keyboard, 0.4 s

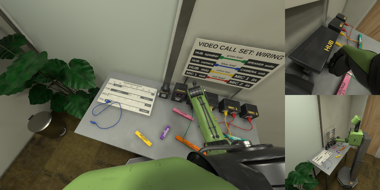R 341 725 376, -18 95 26, 93 25 -28, 6, tips 14 37 124, 24 57 125, 6 58 125, -10 43 56. Base. Head -9 57. Camera 761, 0 84 54, 100 0 0

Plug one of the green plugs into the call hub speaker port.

> d3 f1 w1 x6
